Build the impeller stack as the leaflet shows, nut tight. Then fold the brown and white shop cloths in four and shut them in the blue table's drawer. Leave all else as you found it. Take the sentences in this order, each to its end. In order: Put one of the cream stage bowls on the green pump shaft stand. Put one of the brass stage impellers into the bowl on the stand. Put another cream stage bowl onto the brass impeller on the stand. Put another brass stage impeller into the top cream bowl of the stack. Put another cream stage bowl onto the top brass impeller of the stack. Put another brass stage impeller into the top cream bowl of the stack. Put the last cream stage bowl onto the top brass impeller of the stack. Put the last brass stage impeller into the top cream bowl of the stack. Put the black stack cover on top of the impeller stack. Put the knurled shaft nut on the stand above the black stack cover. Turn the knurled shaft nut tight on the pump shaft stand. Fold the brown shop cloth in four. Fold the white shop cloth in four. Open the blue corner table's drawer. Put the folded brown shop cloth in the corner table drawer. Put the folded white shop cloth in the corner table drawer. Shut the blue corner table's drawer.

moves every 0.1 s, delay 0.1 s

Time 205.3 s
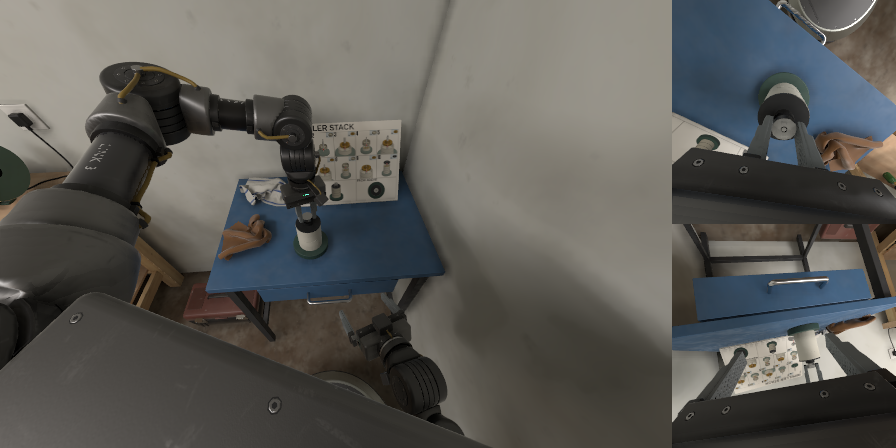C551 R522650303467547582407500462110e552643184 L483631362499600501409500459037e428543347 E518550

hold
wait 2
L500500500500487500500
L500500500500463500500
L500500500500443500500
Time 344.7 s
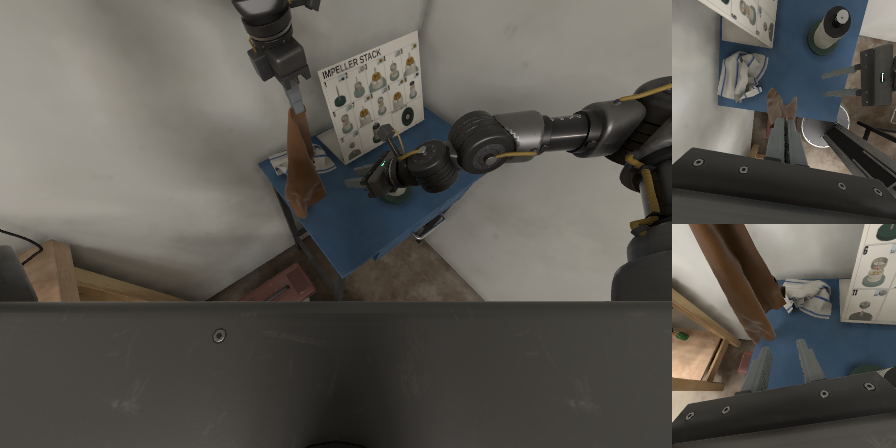C562 R515617344437565543556500583036e621555316 L486577354514599510550501413002e425495313 E500562

R502495508500496500500 L500500499503519502500
R502495508500497500500 L500500499503518502500
R502496506500497500500 L501500499502516502500
R502496505500497500500 L501500499502514501500
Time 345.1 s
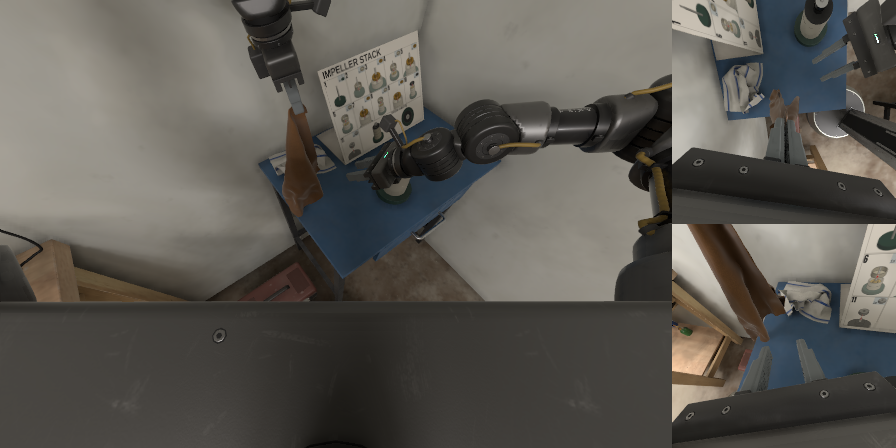C562 R516615347435565539552500585036e623554315 L486577354514599510526506403002e425494313 E500562

R501497504 L500500499501510501500
R500498503500499500500 L500499499501506501500
L500499500501503500500
hold
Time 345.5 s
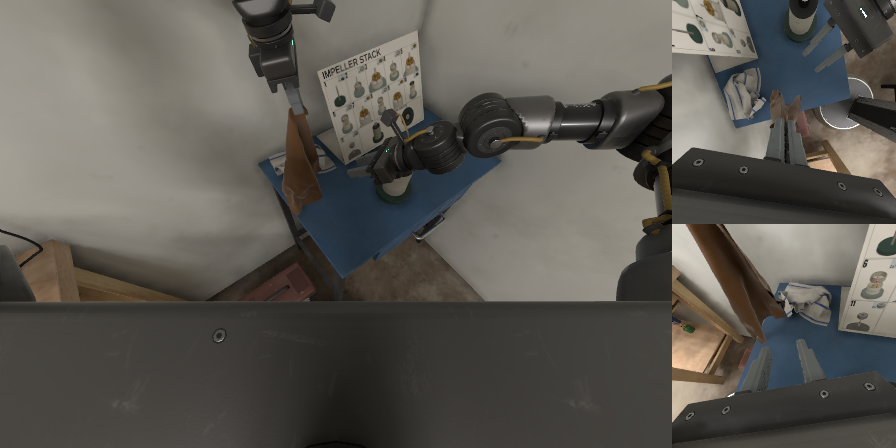C563 R517614349434565538550500587036e623553314 L486577354514599509511508401002e425493312 E500562

hold
hold
R500500500500500501495 L500499500500501500500
R499500500501499501500e501498500 L499499499500503500500
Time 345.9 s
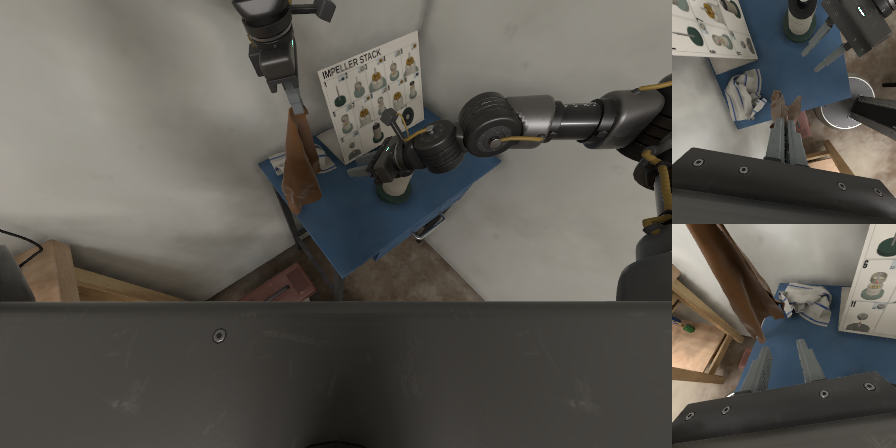C563 R517614349433565537549500587036e623553314 L486576354514598510509509401002e425493312 E500562

R499501499501499502500e503500499 L498497499500506500500
R497501499502498503500e504505498 L498496499500508500500
R496501499502497504495 L497495499500510500500
R495501499502497505500 L497494499500513500500
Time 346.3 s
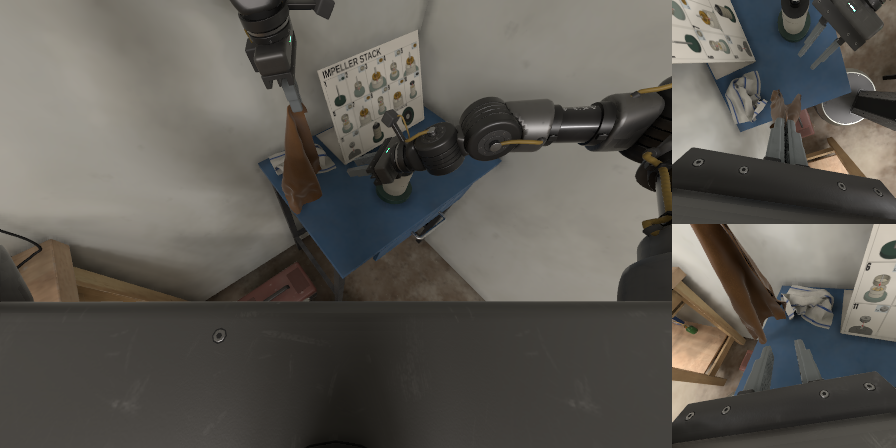C562 R516614349430561537547500588026e624554314 L486574353515598508499509400002e424492311 E500562

R494502498502496506500 L496493499500516500500e499492495
R492503498503496506500 L495493499500517500500
R491503498503496506500 L495492499500518500500
R490503498503495507500 L495492499500518500500
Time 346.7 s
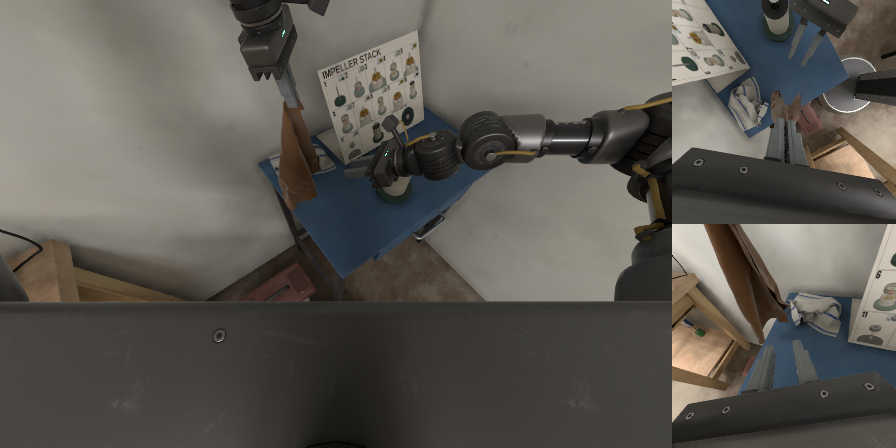C562 R513615349424555535543500590026e625558312 L484573353517598505480509402002e423490309 E500562

R488503500503495507500 L495491499500519500500
R487503500503495507500 L495492498499519500500
R485503501503495507500 L496492498499518500500
R485503501503495507500 L495493499500517500500
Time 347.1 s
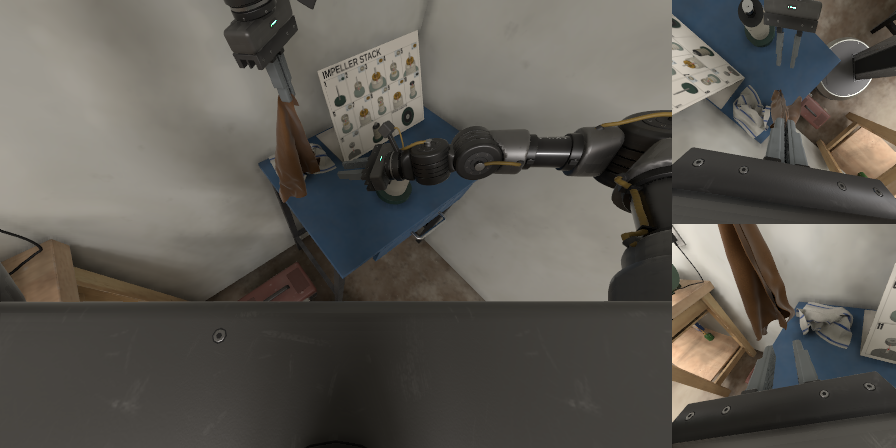C563 R508616348417547532536500593026e625565312 L482569353518598500455508411002e423488308 E500562

R485503501502496507500 L495493499500516500500
R486502500502496506500 L496493499500515500500
R488501501502497505500 L497494499500512500500
R491501500501497504500 L498495499500510500500
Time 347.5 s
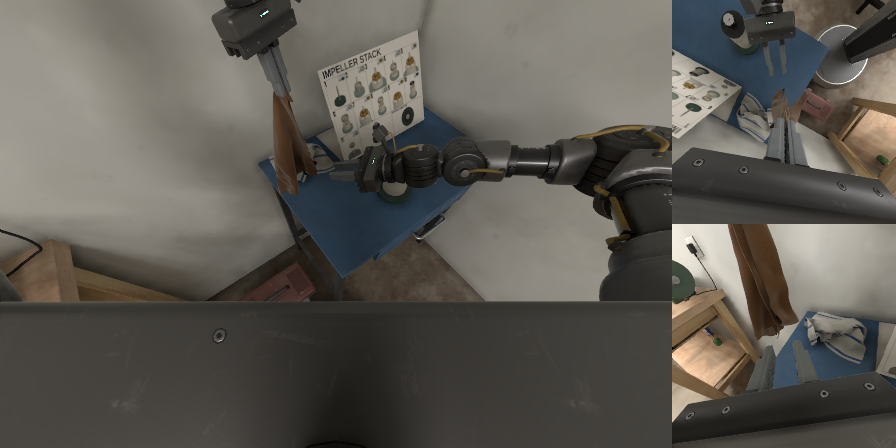C563 R503617349412538528531500595026e622571312 L480566352517598497437508423002e424486306 E500562

R494501500501498503500 L498497499500507500500
R496501500 L499498500500504500500
L499499500500502500500
hold
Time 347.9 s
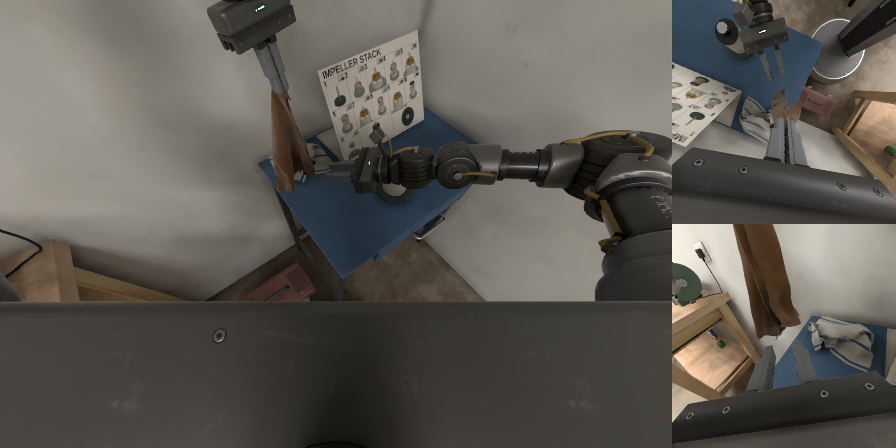C563 R500618349410535527529500596026e620574313 L480565352517598495431508428002e425485305 E500562

L500500499
hold
hold
hold
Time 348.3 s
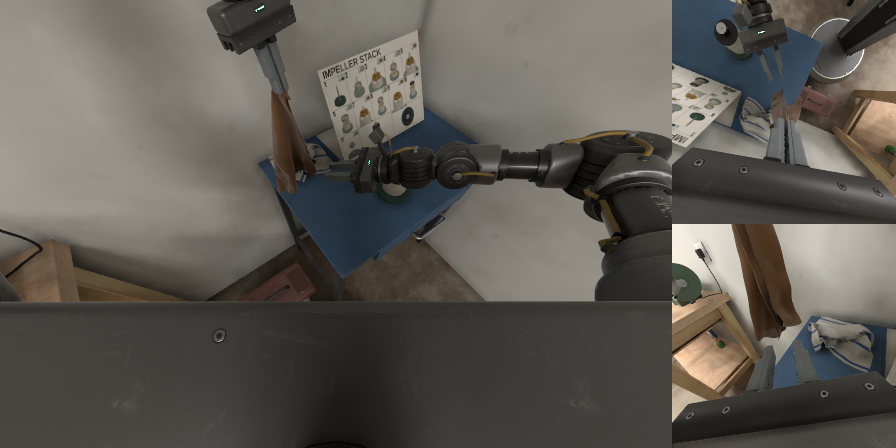C562 R500618349410535527529500596026e620574313 L480565352517598495430508429002e425485305 E500562

hold
hold
hold
hold
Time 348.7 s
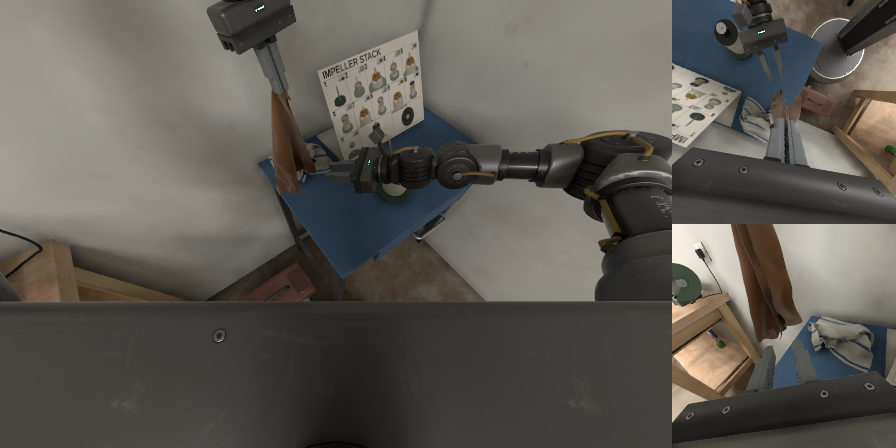C563 R500618349410535527529500596026e620574313 L480565352517598495430508429002e425485305 E500562

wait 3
R498500501
R496501501
R492501501
R489502502
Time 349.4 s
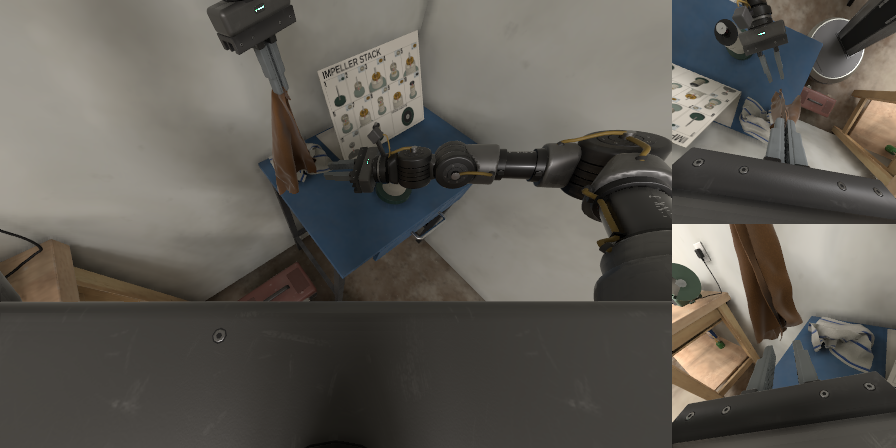C562 R499618350410535527529500596026e619575313 L480565352517598495430508429002e425485305 E500562

R485503503
R483504504
R482505504
R483506504
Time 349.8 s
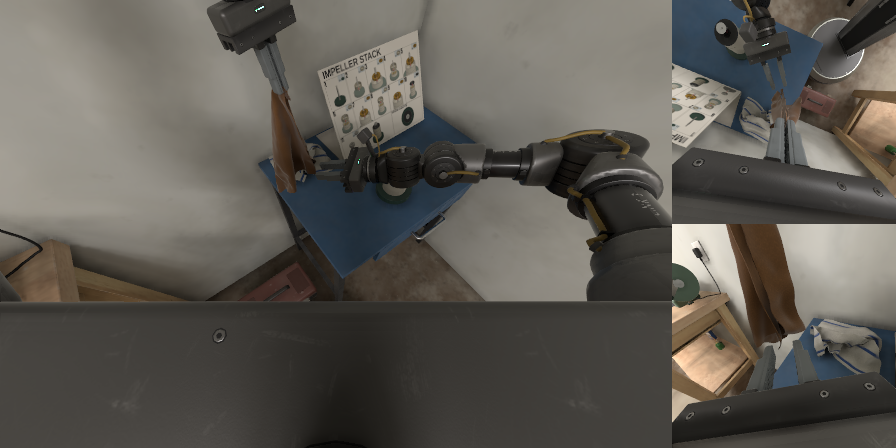C563 R493619351410535527528500596026e614576316 L480565352517598495430508429002e425485305 E500562

R485506504
R488504503
R492503502
R495502501
